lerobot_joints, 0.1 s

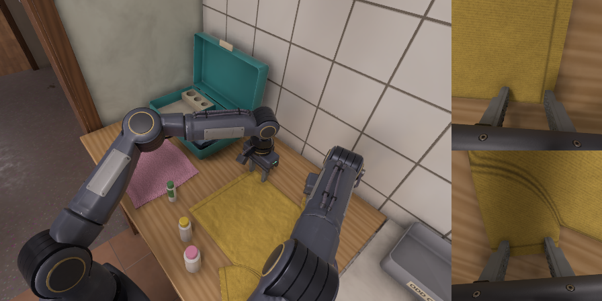R joints -17 69 -4 32 -14 75 -12, 692 -38 16, 15 9 -98, -50 87 0, 45. L joints 13 62 52 56 -64 86 31, 636 159 15, 7 0 -100, 0 100 0, 45. Torso joints 405. Base. Camera 182 -180 670, 47 53 -71, 77 -64 3
{"right_j1.pos": -17.5, "right_j2.pos": 68.7, "right_j3.pos": -3.8, "right_j4.pos": 32.1, "right_j5.pos": -13.6, "right_j6.pos": 75.2, "right_j7.pos": -12.0, "right_grip.pos": 41, "left_j1.pos": 12.9, "left_j2.pos": 61.7, "left_j3.pos": 51.9, "left_j4.pos": 56.5, "left_j5.pos": -64.5, "left_j6.pos": 85.7, "left_j7.pos": 30.8, "left_grip.pos": 41, "t1.pos": 405.4, "forward.pos": 0.0, "left.pos": 0.0, "turn_left.pos": 0.0}

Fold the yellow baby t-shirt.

{"right_j1.pos": -17.4, "right_j2.pos": 69.0, "right_j3.pos": -3.8, "right_j4.pos": 32.0, "right_j5.pos": -13.6, "right_j6.pos": 75.0, "right_j7.pos": -12.1, "right_grip.pos": 41, "left_j1.pos": 13.0, "left_j2.pos": 62.0, "left_j3.pos": 51.7, "left_j4.pos": 56.5, "left_j5.pos": -64.5, "left_j6.pos": 85.3, "left_j7.pos": 30.8, "left_grip.pos": 41, "t1.pos": 405.0, "forward.pos": 0.1, "left.pos": 0.0, "turn_left.pos": 0.0}
